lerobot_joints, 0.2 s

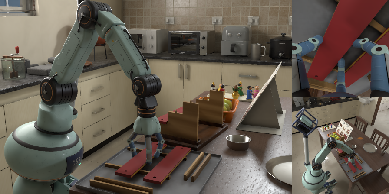R joints 23 18 108 7 43 -20, 413 -178 779, 0 0 -100, 99 -15 0, 65, tips 0 -49 147, 30 20 147, -30 20 147. Torso joints 106. Base. Camera 748 -1240 1261, -29 93 -24, 95 30 -1
{"j1.pos": 23.2, "j2.pos": 17.8, "j3.pos": 107.8, "j4.pos": 7.3, "j5.pos": 43.3, "j6.pos": -19.7, "grip.pos": 46, "thumb_x.pos": 0.0, "thumb_y.pos": -49.2, "thumb_z.pos": 146.5, "index_x.pos": 29.9, "index_y.pos": 19.8, "index_z.pos": 146.8, "middle_x.pos": -29.9, "middle_y.pos": 20.0, "middle_z.pos": 146.7, "t1.pos": 105.7, "forward.pos": 0.0, "left.pos": 0.0, "turn_left.pos": 0.0}

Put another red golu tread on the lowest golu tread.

{"j1.pos": 23.2, "j2.pos": 17.8, "j3.pos": 107.8, "j4.pos": 7.3, "j5.pos": 43.3, "j6.pos": -19.7, "grip.pos": 34, "thumb_x.pos": 0.0, "thumb_y.pos": -25.3, "thumb_z.pos": 142.6, "index_x.pos": 20.1, "index_y.pos": 3.4, "index_z.pos": 142.8, "middle_x.pos": -21.1, "middle_y.pos": 3.4, "middle_z.pos": 142.7, "t1.pos": 105.7, "forward.pos": 0.0, "left.pos": 0.0, "turn_left.pos": 0.0}
